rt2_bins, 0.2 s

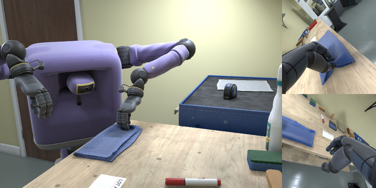R 527 -162 146, -1 0 -100, 92 40 -1, 39, tips 16 13 105, 26 67 106, 7 67 106. L 451 131 22, 6 -5 -100, -73 68 -8, 1, tips 17 -30 106, 26 -47 107, 7 -47 107. Camera 1356 -149 390, -90 35 -25, 36 93 -3

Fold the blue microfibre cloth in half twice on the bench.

0 128 128 128 128 128 128 135 128 128 128 128 128 128 128 128 128 131 125 137 128 128 128 255 128 125 126 128 130 127 128 129 127
